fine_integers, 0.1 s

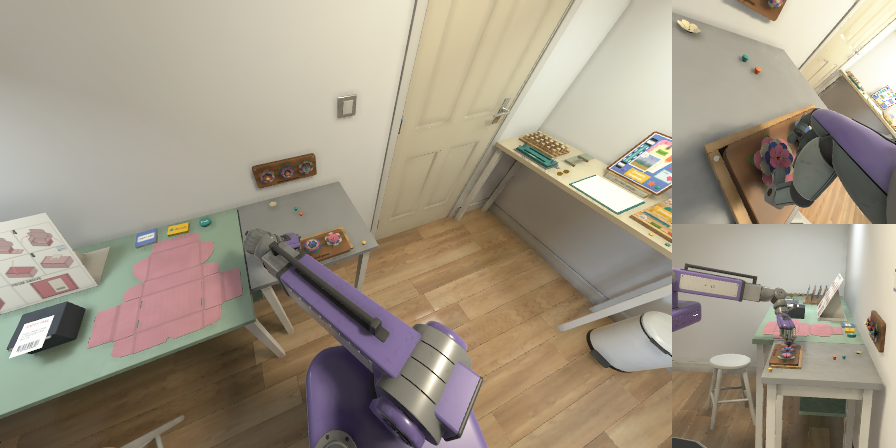R 549 268 42, 0 0 -100, 64 -77 0, 21, tips 16 20 105, 16 77 105, 7 36 84, -8 31 77, -18 32 69. Base. Camera 31 161 816, 63 -10 -77, -15 -99 0
54919,26773,4201,-29510,-10760,38,2074,1622,2039,10519,1646,7666,10512,670,3560,8443,-825,3092,7667,-1772,3171,6862,0,0,0

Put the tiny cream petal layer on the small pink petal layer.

57369,27496,5026,-29226,-11532,48,2167,1586,1945,10533,1617,7690,10513,670,3660,8643,-827,3091,7743,-1772,3270,7062,-24,-18,0
